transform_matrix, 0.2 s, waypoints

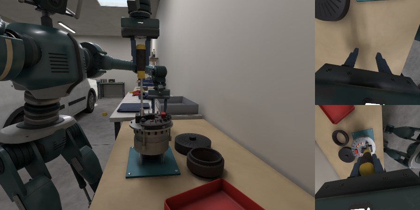R 421 -39 367, -1 2 -100, -92 -38 0, 29. L 409 267 132, -1 0 -100, -100 -8 1, 52. Base. Camera 595 -518 327, -24 95 -19, 97 24 0
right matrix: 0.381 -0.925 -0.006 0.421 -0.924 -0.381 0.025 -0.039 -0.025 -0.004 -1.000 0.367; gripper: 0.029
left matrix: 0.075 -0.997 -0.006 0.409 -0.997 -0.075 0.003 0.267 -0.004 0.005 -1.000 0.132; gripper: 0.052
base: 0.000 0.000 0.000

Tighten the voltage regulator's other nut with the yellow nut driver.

right matrix: 0.522 -0.853 -0.004 0.421 -0.852 -0.522 0.025 -0.038 -0.024 -0.010 -1.000 0.374; gripper: 0.000
left matrix: 0.075 -0.997 -0.006 0.409 -0.997 -0.075 0.003 0.267 -0.003 0.006 -1.000 0.132
